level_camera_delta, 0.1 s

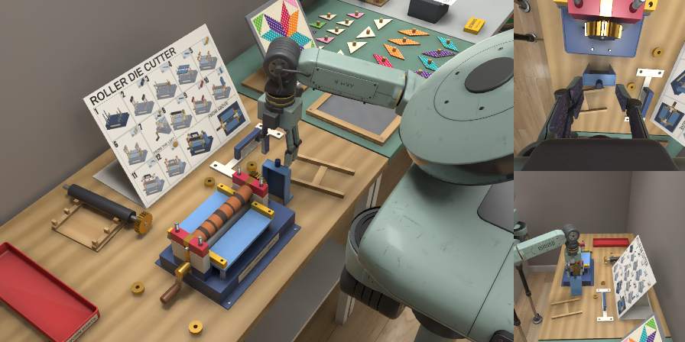R 54 868 990, 0 100 0, -85 0 53, 55. Base. Camera 1022, 0 68 73, 100 -1 0

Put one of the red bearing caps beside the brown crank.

R495483494500453500535 B500500500
